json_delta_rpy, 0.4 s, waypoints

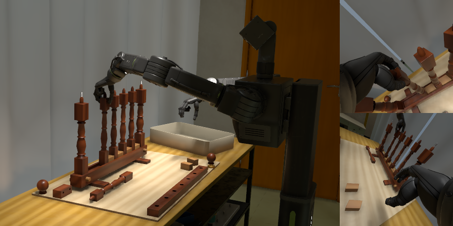R 481 -346 228, 4 30 -95, 70 67 24, 54, tips 13 6 105, 20 72 106, 5 73 106, -8 34 56, -18 33 50. L 699 75 340, 5 -8 -100, -100 -1 -5, 29, tips 13 -16 105, 20 -58 106, 5 -58 105, -8 -36 47, -18 -35 43. Base. Camera -297 1685 658, 39 -90 -19, -91 -40 4

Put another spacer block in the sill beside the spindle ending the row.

{"right": {"position": {"x": -34.5, "y": 28.5, "z": -80.0}, "rotation": {"roll": -14.6, "pitch": -9.9, "yaw": 11.8}, "thumb": {"thumb_x": 0.1, "thumb_y": -0.5, "thumb_z": 0.0}, "index": {"index_x": 0.0, "index_y": 0.3, "index_z": 0.0}, "middle": {"middle_x": 0.0, "middle_y": 0.3, "middle_z": 0.0}, "ring": {"ring_x": 0.0, "ring_y": 0.1, "ring_z": -0.6}, "little": {"little_x": 0.1, "little_y": 0.0, "little_z": 0.0}}, "left": {"position": {"x": -9.1, "y": -4.0, "z": 60.0}, "rotation": {"roll": -0.2, "pitch": -8.6, "yaw": 0.0}, "grip": 0.64, "thumb": {"thumb_x": 0.0, "thumb_y": 11.5, "thumb_z": 0.0}, "index": {"index_x": 0.0, "index_y": -15.9, "index_z": 0.0}, "middle": {"middle_x": 0.0, "middle_y": -14.8, "middle_z": 0.0}, "ring": {"ring_x": 0.0, "ring_y": 1.0, "ring_z": 3.0}, "little": {"little_x": 0.0, "little_y": 1.0, "little_z": 3.0}}, "base": {"forward": -0.1, "left": -0.4, "turn_left": 0.0}}
